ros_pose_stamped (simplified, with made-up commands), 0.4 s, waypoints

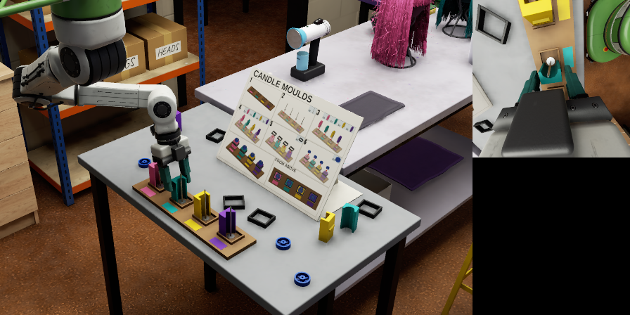R 565 50 928, 0 -21 -98, -100 0 0, 52. Base. Camera -291 -1131 1944, 57 62 -54, 74 -67 0
pose: {position: {x: 0.5653, y: 0.0501, z: 0.9283}, orientation: {x: 0.703, y: -0.703, z: 0.075, w: 0.075}}
gripper: {position: 0.0515}
base: {forward: 0.0000, left: 0.0000, turn_left: 0.000}

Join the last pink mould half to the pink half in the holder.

pose: {position: {x: 0.5788, y: 0.0689, z: 0.9758}, orientation: {x: 0.692, y: -0.716, z: 0.067, w: 0.068}}
base: {forward: 0.0002, left: 0.0000, turn_left: 0.000}
